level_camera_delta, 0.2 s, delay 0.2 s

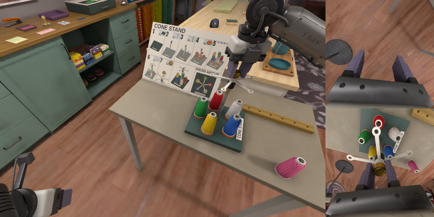R 236 255 400, -1 100 0, 100 1 0, 27. L -296 446 84, -5 95 32, 99 1 14, 66. Base. Head -32 47. Camera 525, 0 73 68, 100 0 0

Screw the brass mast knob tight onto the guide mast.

R500500499499606500495 L500500500 B500500500
